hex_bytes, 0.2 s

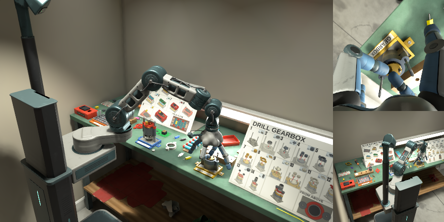R 211 726 1062, 0 100 0, 61 0 79, 5, tips 0 -12 127, 102 0 153, 0 12 127, -102 0 153. Base. Camera 791, 1 41 91, 100 -1 0

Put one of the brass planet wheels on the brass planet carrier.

7FF7FE815800800800FFF800800800800800800800800800800800800800800800
